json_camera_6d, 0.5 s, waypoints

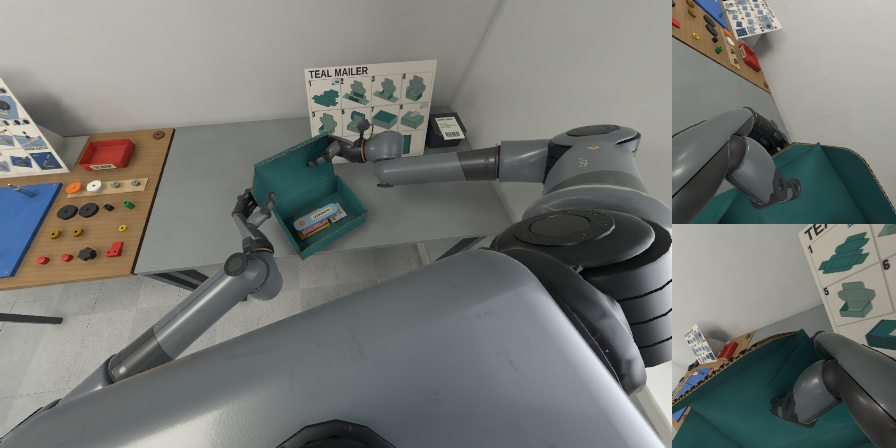R -76 -186 642, -88 46 10, -30 -70 64, 16, tips 17 29 124, 25 61 125, 6 62 124, -14 61 121. L -187 -73 572, 34 -84 43, 92 20 -34, 33, tips 17 -23 123, 26 -72 125, 6 -72 125, -15 -72 121. Base. Head -20 63. Camera 1459, 0 -45 -89
{"right": {"position": [-0.076, -0.186, 0.642], "rotation": [-0.365, -0.539, -0.759, -0.298, -0.705, 0.644], "gripper": 0.016, "thumb": [0.017, 0.029, 0.124], "index": [0.025, 0.061, 0.125], "middle": [0.006, 0.062, 0.124], "ring": [-0.014, 0.061, 0.121]}, "left": {"position": [-0.187, -0.073, 0.572], "rotation": [-0.193, -0.511, -0.838, 0.919, 0.205, -0.337], "gripper": 0.033, "thumb": [0.017, -0.023, 0.123], "index": [0.026, -0.072, 0.125], "middle": [0.006, -0.072, 0.125], "ring": [-0.015, -0.072, 0.121]}, "base": [0.000, 0.000, 0.000], "head": [-0.349, 1.099]}

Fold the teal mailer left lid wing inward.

{"right": {"position": [-0.076, -0.187, 0.642], "rotation": [-0.365, -0.539, -0.759, -0.298, -0.705, 0.643], "gripper": 0.014, "thumb": [0.016, 0.031, 0.123], "index": [0.025, 0.059, 0.124], "middle": [0.006, 0.062, 0.124], "ring": [-0.014, 0.061, 0.121]}, "left": {"position": [-0.157, -0.078, 0.571], "rotation": [-0.197, -0.507, -0.839, 0.918, 0.205, -0.339], "gripper": 0.032, "thumb": [0.017, -0.022, 0.123], "index": [0.026, -0.072, 0.125], "middle": [0.006, -0.071, 0.125], "ring": [-0.015, -0.071, 0.121]}, "base": [0.000, 0.000, 0.000], "head": [-0.345, 1.099]}
